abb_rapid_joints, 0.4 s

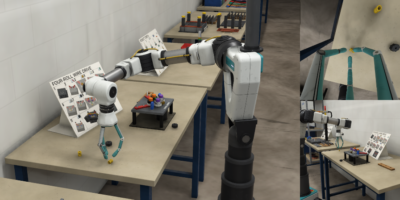R joints 78 31 -86 84 -102 86 -4, 555 -75 47, 0 0 -100, -54 -84 0, 27, tips 0 -20 199, 17 10 199, -17 10 199. Torso joints 368. Base. Camera 545 1627 927, -9 -93 -35, -99 10 -1
MoveAbsJ [77.6,31.2,-85.9,83.9,-102.0,85.8,-4.4], vmax, fine, tool0;
g_MoveTo 26.7;
Set_thumb [0.0,-19.7,199.5];
Set_index [16.9,9.6,199.2];
Set_middle [-17.3,10.1,199.4];
Set_torso [368.1];
Set_base [0.0,0.0,0.0];

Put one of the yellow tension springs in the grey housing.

MoveAbsJ [77.2,31.2,-85.9,83.8,-102.3,85.3,-4.4], vmax, fine, tool0;
Set_thumb [0.0,-20.6,200.1];
Set_index [17.1,9.6,199.1];
Set_middle [-16.7,9.6,199.2];
Set_base [0.0,0.1,0.0];
